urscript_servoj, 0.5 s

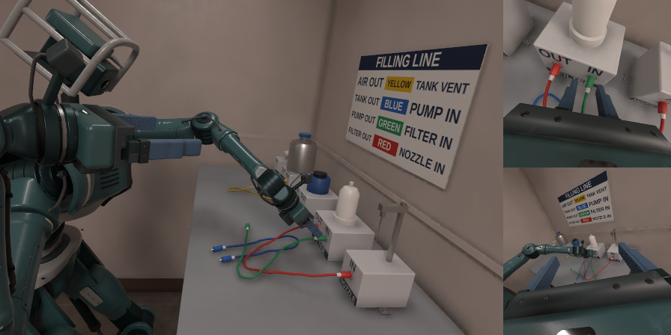R joints 20 55 61 126 -69 89 7, 300 -363 405, 80 60 -7, 59 -80 -8, 110. L joints 101 -5 -121 58 -112 56 87, 680 -21 81, 72 9 -69, 13 -99 1, 34. Torso joints 354. Base. Camera 354 -797 495, 15 95 -29, 99 -13 10
servoj([0.3539, 0.9586, 1.0705, 2.2058, -1.2072, 1.5576, 0.1177]) # right
rq_move(0) # right
servoj([1.7672, -0.0923, -2.1201, 1.0135, -1.9587, 0.9825, 1.5218]) # left
rq_move(176) # left
set_torso([0.354])
set_base([0.000, 0.000, 0.0000])

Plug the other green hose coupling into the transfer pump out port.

servoj([0.3542, 0.9595, 1.0703, 2.2053, -1.2070, 1.5574, 0.1180]) # right
servoj([1.8393, -0.1229, -2.1124, 1.0978, -1.8721, 1.2946, 1.8141]) # left
